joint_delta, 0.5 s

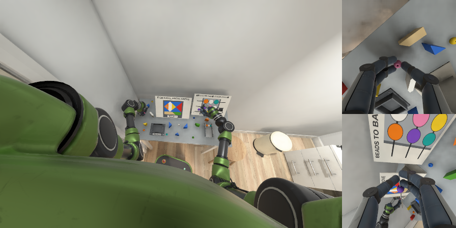R joints 2 -6 92 94 -48 88, 569 -71 189, 51 57 -64, -47 -43 -77, 0, tips 0 -7 146, 12 8 147, -12 8 147. L joints 36 -2 85 43 -66 104, 453 396 42, 8 -1 -100, 88 -46 7, 8, tips 0 13 146, 12 -13 147, -12 -12 147. Torso joints 813. Base. Camera 93 22 957, 41 14 -90, 32 -95 0

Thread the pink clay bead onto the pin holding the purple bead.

R500501499500500500500t500505498i500495498m500495498 L486388604825434249492t500495498i500504499m500504499 B500500500
